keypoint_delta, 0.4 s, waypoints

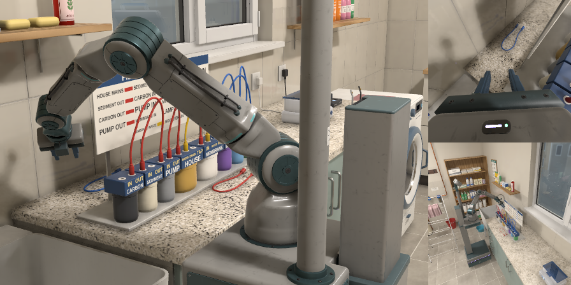R -409 435 1508, -9 68 73, 98 -5 17, 40. Base. Camera 1523, -1 26 96, 100 2 0

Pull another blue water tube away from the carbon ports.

R446624599520456542522459524 B500500500
